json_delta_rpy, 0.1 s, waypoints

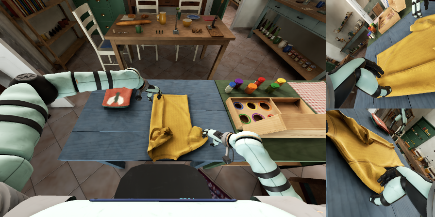R 306 -229 834, -2 -1 -100, 84 54 -2, 36, tips 13 15 105, 18 65 106, 4 63 105. L 529 55 902, 0 0 -100, -43 90 0, 34, tips 13 -17 104, 18 -63 105, 3 -63 105. Base. Head 0 50. Camera 124 9 1394, 57 0 -82, 0 -100 1

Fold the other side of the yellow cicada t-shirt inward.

{"right": {"position": {"x": 14.0, "y": 11.7, "z": 9.8}, "rotation": {"roll": 0.0, "pitch": 0.3, "yaw": -0.2}, "thumb": {"thumb_x": 0.1, "thumb_y": -0.3, "thumb_z": 0.0}, "index": {"index_x": 0.0, "index_y": -1.0, "index_z": 0.1}, "middle": {"middle_x": 0.1, "middle_y": -0.4, "middle_z": -0.5}}, "left": {"position": {"x": -34.1, "y": -11.1, "z": -0.6}, "rotation": {"roll": -0.1, "pitch": 0.2, "yaw": -1.2}, "grip": 0.46, "thumb": {"thumb_x": -0.8, "thumb_y": 2.4, "thumb_z": -0.1}, "index": {"index_x": 0.0, "index_y": -0.5, "index_z": 0.9}, "middle": {"middle_x": 0.0, "middle_y": -1.7, "middle_z": -0.1}}, "base": {"forward": -0.4, "left": 0.0, "turn_left": 0.0}, "head": {"pan": -0.9, "tilt": 0.1}}
